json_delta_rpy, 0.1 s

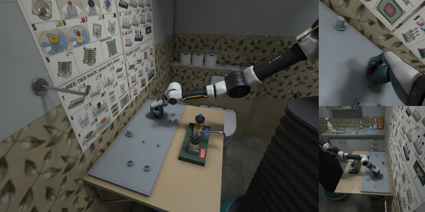R 535 -551 27, 0 0 -100, 86 -50 0, 12, tips 15 32 125, 24 60 126, 6 58 126, -10 40 61, -21 40 55. Base. Camera 641 253 638, -13 -83 -55, -98 17 -3

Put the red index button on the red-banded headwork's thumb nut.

{"arm": {"position": {"x": 0.4, "y": 0.5, "z": 0.8}, "grip": 0.00, "thumb": {"thumb_x": -0.1, "thumb_y": 1.7, "thumb_z": -0.5}, "little": {"little_x": -0.5, "little_y": -0.8, "little_z": -1.2}}}
